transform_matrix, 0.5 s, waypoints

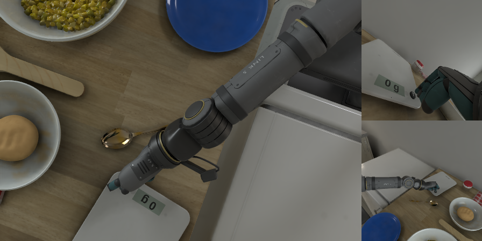R 440 573 38, 29 38 -88, 54 69 48, 0, tips 18 37 67, 15 40 104, 5 37 62. Camera 357 482 832, 3 -7 -100, -94 -35 -1
matrix: -0.788 0.543 0.291 0.440 0.616 0.692 0.377 0.573 0.003 0.476 -0.879 0.038; gripper: 0.000; thumb: 0.018 0.037 0.067; index: 0.015 0.040 0.104; middle: 0.005 0.037 0.062

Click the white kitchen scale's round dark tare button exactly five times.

matrix: -0.788 0.542 0.291 0.440 0.615 0.692 0.377 0.574 0.002 0.476 -0.879 0.026; index: 0.014 0.041 0.105
